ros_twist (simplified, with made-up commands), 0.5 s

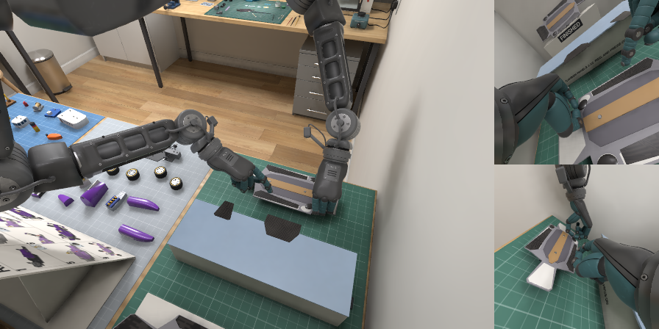R 290 -67 898, 20 -2 -98, 97 -9 21, 0, tips 33 78 95, 29 110 121, 6 40 64, -10 38 58. L 478 -45 877, 2 -11 -99, -6 99 -11, 0, tips 17 -36 106, 19 -53 108, 7 -44 74, -10 -40 66. Base. Camera 468 -461 1470, -27 62 -74, 92 38 -2

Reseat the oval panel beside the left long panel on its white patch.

right_twist: {linear: {x: 0.000, y: 0.000, z: 0.000}, angular: {x: 0.00, y: 0.00, z: 0.00}}
right_gripper: {position: 0.000}
right_thumb: {thumb_x: 0.000, thumb_y: 0.000, thumb_z: 0.000}
right_index: {index_x: 0.000, index_y: 0.000, index_z: 0.000}
right_middle: {middle_x: 0.000, middle_y: 0.000, middle_z: 0.000}
right_ring: {ring_x: 0.000, ring_y: 0.000, ring_z: 0.000}
left_twist: {linear: {x: 0.000, y: -0.003, z: 0.000}, angular: {x: 0.00, y: 0.00, z: 0.00}}
left_gripper: {position: 0.000}
left_thumb: {thumb_x: 0.002, thumb_y: -0.007, thumb_z: -0.001}
left_index: {index_x: 0.002, index_y: 0.006, index_z: -0.001}
left_middle: {middle_x: 0.000, middle_y: 0.000, middle_z: -0.008}
left_ring: {ring_x: 0.000, ring_y: -0.001, ring_z: -0.009}
cmd_vel: {linear: {x: 0.000, y: 0.000}, angular: {z: 0.000}}
